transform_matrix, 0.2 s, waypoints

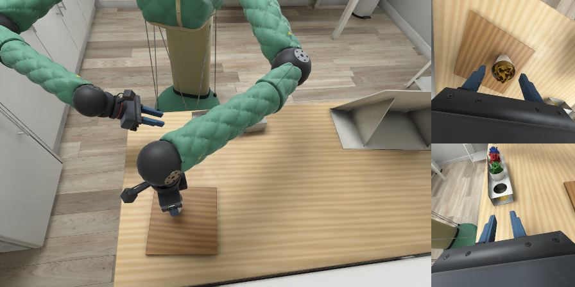R 711 128 103, -32 75 -57, 92 40 0, 30. L 964 246 104, 0 0 -100, -89 -46 0, 73. Camera 1150 372 724, -53 -6 -85, -19 98 5
right matrix: -0.229 0.918 -0.323 0.711 0.525 0.396 0.753 0.128 0.820 0.003 -0.573 0.103; gripper: 0.030
left matrix: 0.456 -0.890 0.003 0.964 -0.890 -0.456 0.001 0.246 0.000 -0.003 -1.000 0.104; gripper: 0.073

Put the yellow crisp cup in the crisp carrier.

right matrix: -0.227 0.917 -0.327 0.712 0.527 0.398 0.751 0.129 0.819 -0.002 -0.574 0.102
left matrix: 0.458 -0.889 -0.005 0.965 -0.889 -0.458 0.000 0.246 -0.002 0.004 -1.000 0.082; gripper: 0.067
